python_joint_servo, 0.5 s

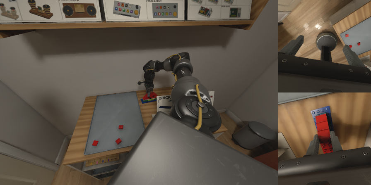R joints 93 74 -119 76 -65 7 44, 414 -655 89, 1 -1 -100, 76 -65 1, 30. L joints 137 6 -134 67 -79 56 138, 583 189 484, 0 0 -100, 0 -100 0, 110. Torso joints 807. Base. Head -54 41. Camera 96 -65 691, 44 -61 -66, -81 -58 0
right.servo_j([1.632, 1.290, -2.080, 1.323, -1.132, 0.119, 0.764])
right.gripper.move(0.030)
left.servo_j([2.385, 0.100, -2.333, 1.165, -1.387, 0.982, 2.400])
left.gripper.move(0.110)
torso.move(0.807)
base.move(0.000, 0.000, 0.000)
head.move(-0.950, 0.721)

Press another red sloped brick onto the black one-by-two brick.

right.servo_j([1.644, 1.301, -2.071, 1.346, -1.154, 0.112, 0.771])
right.gripper.move(0.046)
left.servo_j([2.389, 0.104, -2.332, 1.170, -1.388, 0.981, 2.400])
torso.move(0.806)
head.move(-0.948, 0.721)
